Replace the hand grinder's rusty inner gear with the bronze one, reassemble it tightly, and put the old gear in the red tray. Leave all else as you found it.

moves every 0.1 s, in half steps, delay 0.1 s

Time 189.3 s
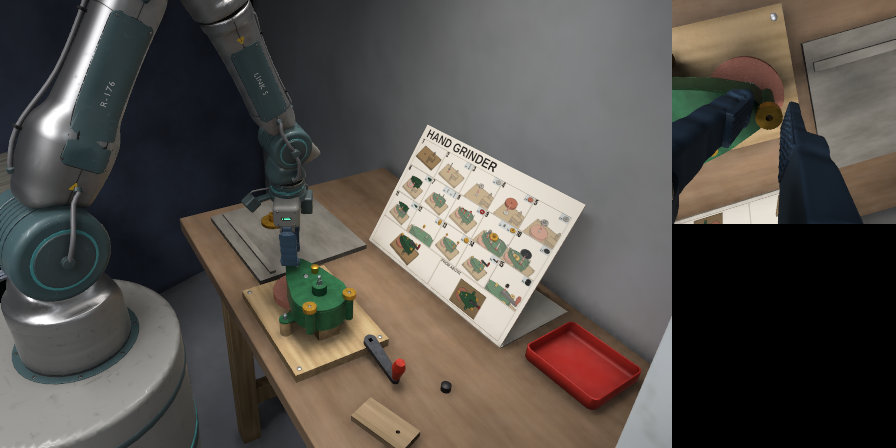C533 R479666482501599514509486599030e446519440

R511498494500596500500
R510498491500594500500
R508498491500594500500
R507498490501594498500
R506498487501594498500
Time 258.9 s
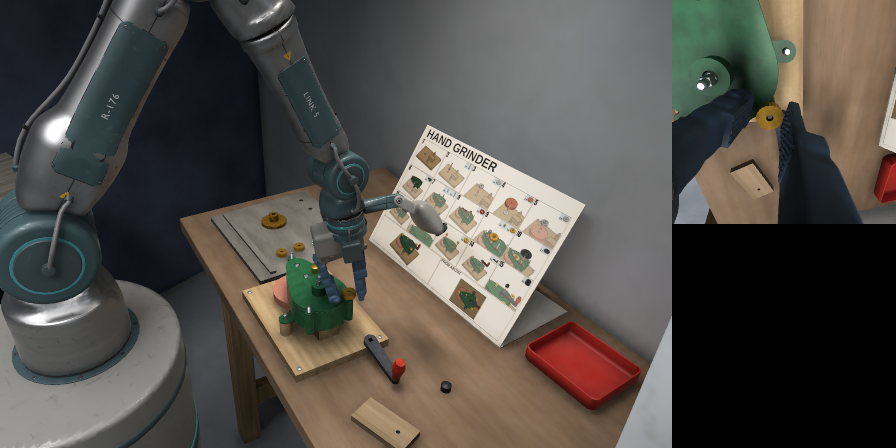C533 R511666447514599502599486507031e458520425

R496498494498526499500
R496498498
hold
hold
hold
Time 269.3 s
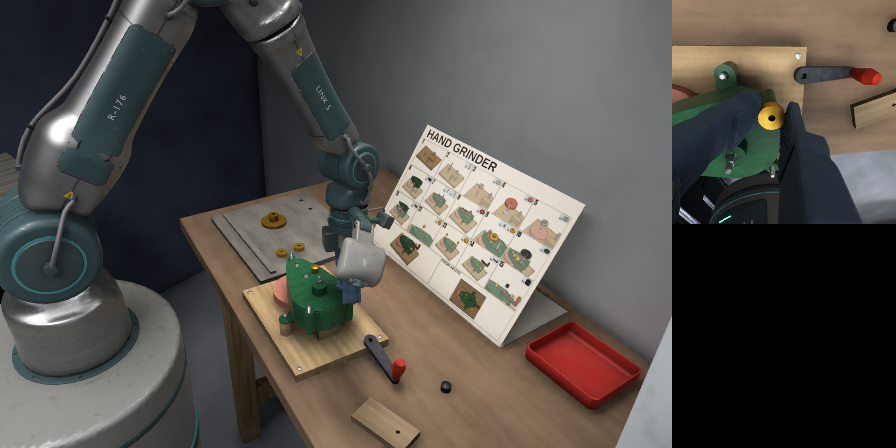C533 R508665444504599487532486406023e459522428

R498490499
hold
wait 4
R496496500
hold
hold
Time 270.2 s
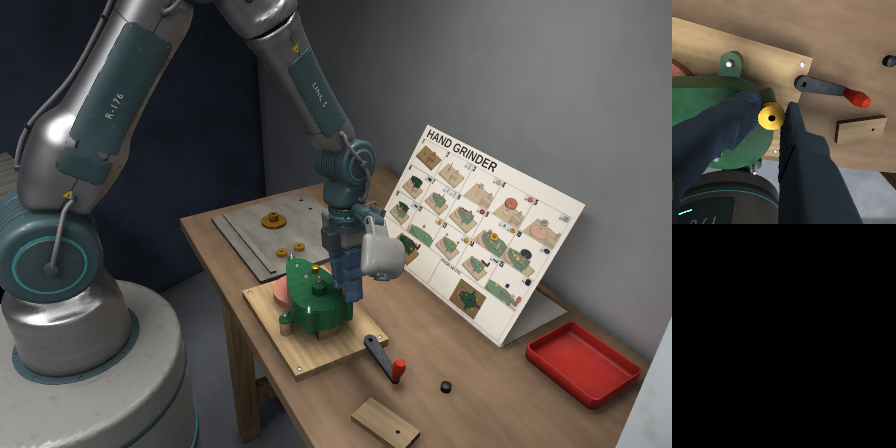C533 R509664444506599487546486412023e458521428

hold
R498484499
R496470505501506498500
R487460529503540499500
R478464562502576501500
R471478592499602502500
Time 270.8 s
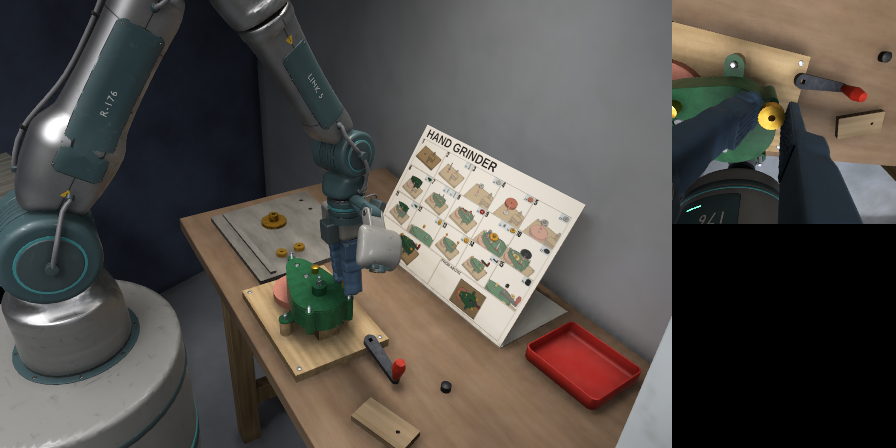C533 R508660446506599487537486408023e455519427

R468494606501610503500
R464504611502614501500
R464506611504616502500
R465510611504616502500
R465516611504616502500
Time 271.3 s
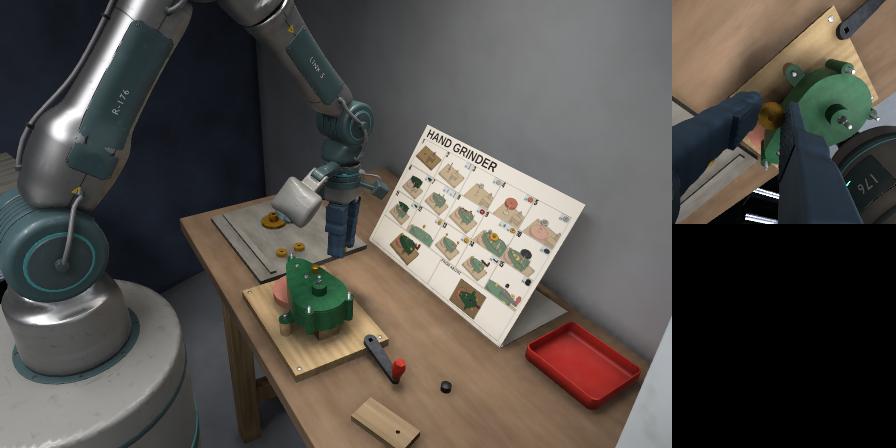C533 R501658471494599487447486416023e455523439

R467530608504614502500
R469544604504614500500
R472552601504616500500
R473552599504616500500
R475552600504616500500
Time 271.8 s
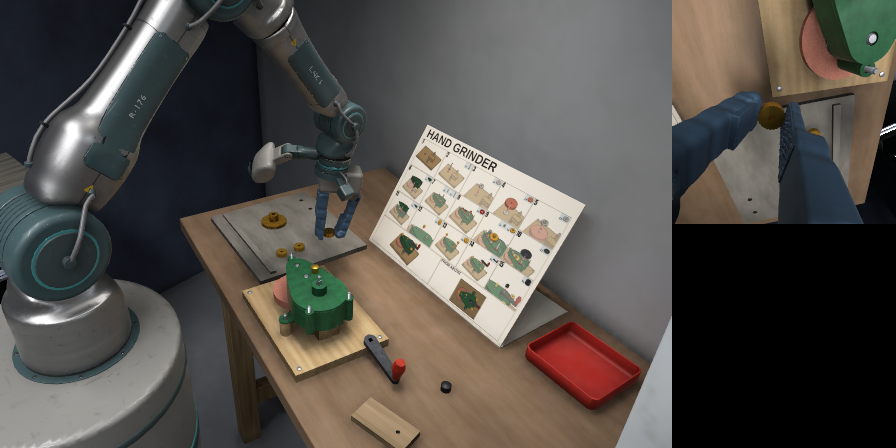C533 R494666498487599498401487500023e457532452

R474554597504614500500
R477560590505608498500
R481566575505594498500
R487560545504558500500
R497546518503524499500
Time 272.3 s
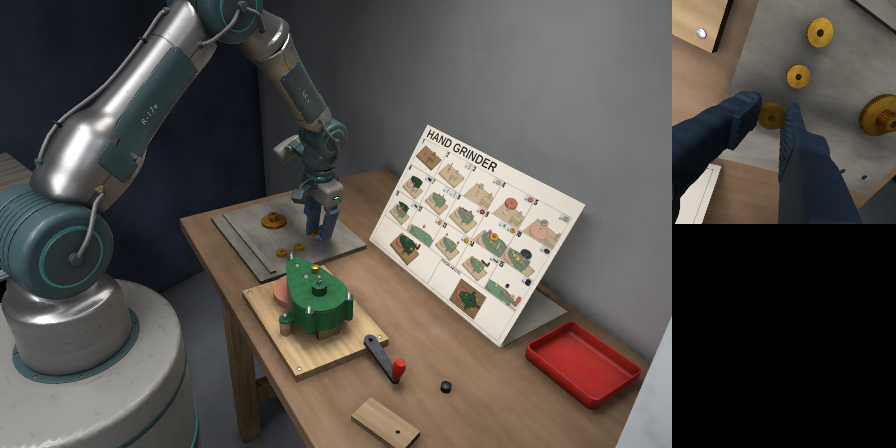C533 R488681521492599510442487580023e457544466

R500524500
hold
hold
hold
hold
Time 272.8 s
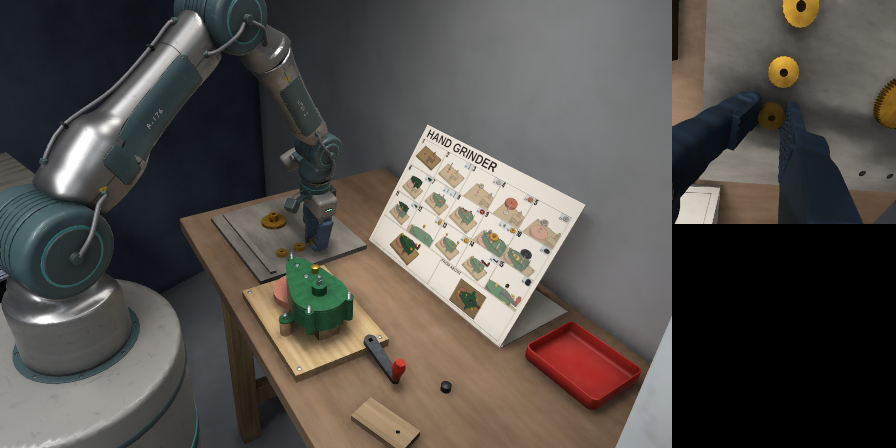C533 R488688523493599512450486586023e457548469

hold
hold
R501498498
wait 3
R499498497500500500510
R499498497500500500507
hold
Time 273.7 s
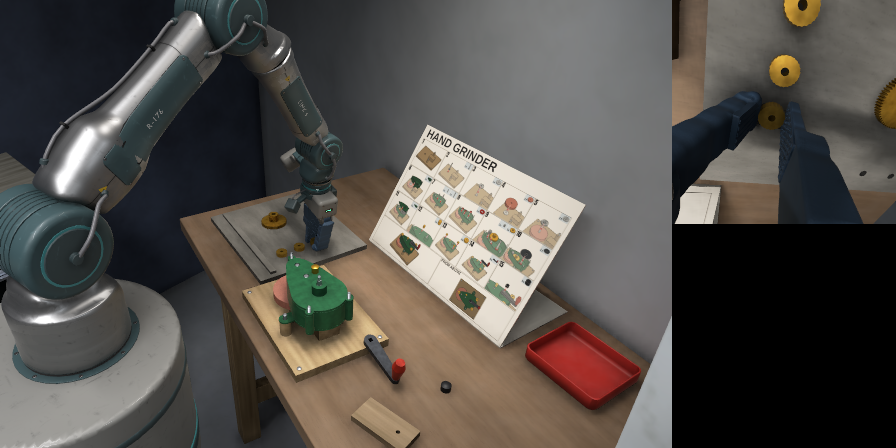C533 R488688523493599512450486586023e458548469

hold
R500488500
R497470501
R499446482501504498500
R502426444497512497500
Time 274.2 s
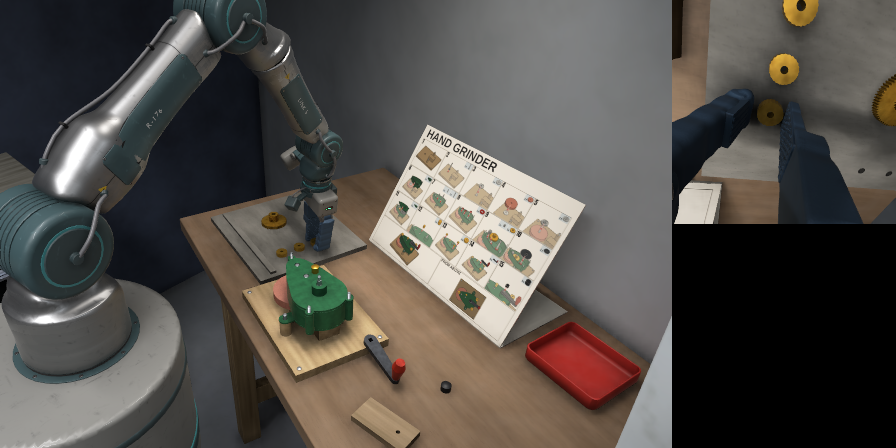C533 R488686523493599512451487586031e457547468

R507416407494518498503
R509416387494522498500
R511422378493522497504
R511426378492522499500
R510436374490522498500
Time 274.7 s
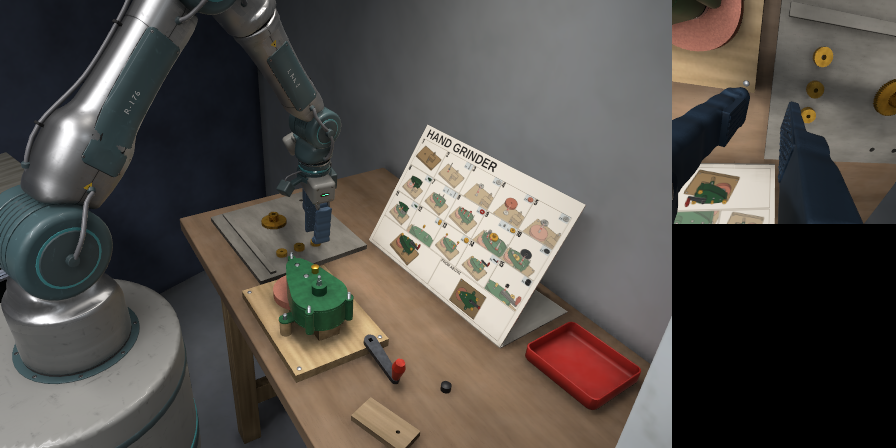C533 R489667502497600510463490592035e452528451

R511450368490522498500
R511462363490522498503
R512470359492522499500
R509474373492520499500
R506480398492516499500
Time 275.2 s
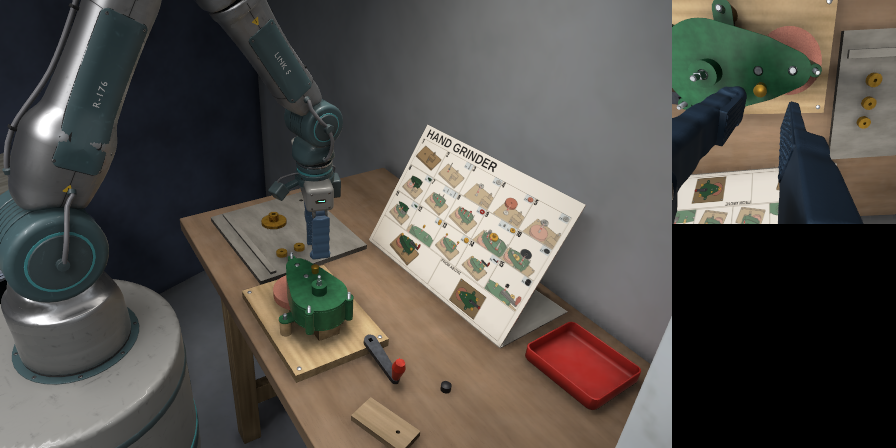C533 R492655470500600504481496598038e446515431

R503486436494510499500
R502494470
R499496491
hold
R498498499498500499500
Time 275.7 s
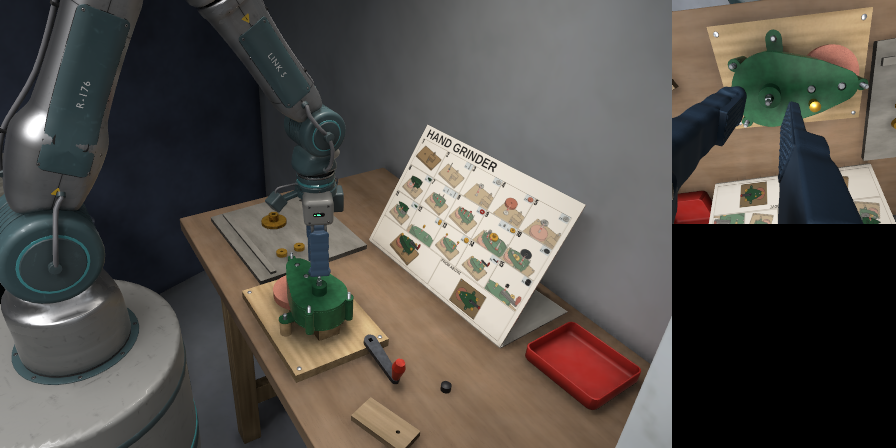C533 R493652456500600501489499599038e444512424

hold
hold
R498532499
R498566499500502500500
R496574498
